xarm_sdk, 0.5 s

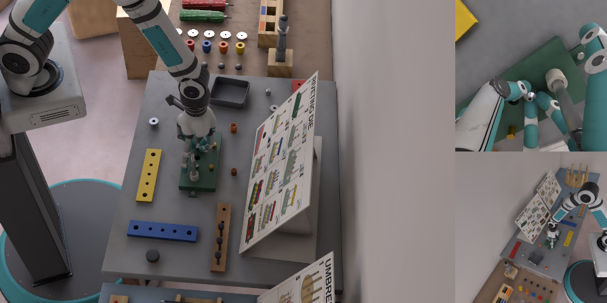R 440 -188 38, 0 0 -100, 92 -39 0, 11, tips 0 -14 147, 89 -29 145, 7 10 146, -8 11 146, -89 -29 145. Base. Camera 191 -1216 1346, 19 59 -79, 95 -31 0
arm.set_servo_cartesian([440.1, -187.8, 38.2, -180.0, 0.1, 66.9])
arm.set_gripper_position(59)
arm.move_thumb(0.0, -14.1, 146.8)
arm.move_index(89.0, -28.6, 145.0)
arm.move_middle(7.4, 10.2, 146.4)
arm.move_ring(-8.2, 11.2, 146.3)
arm.move_little(-89.0, -28.7, 144.9)
base.move(0.0, 0.0, 0.0)

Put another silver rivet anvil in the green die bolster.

arm.set_servo_cartesian([440.2, -187.8, 38.3, -180.0, 0.1, 66.9])
arm.set_gripper_position(89)
arm.move_thumb(0.0, -17.4, 146.7)
arm.move_index(90.0, -29.1, 144.5)
arm.move_middle(8.8, 13.3, 146.2)
arm.move_ring(-11.0, 13.9, 146.8)
arm.move_little(-90.0, -29.2, 144.3)
base.move(-0.1, 0.0, 0.0)
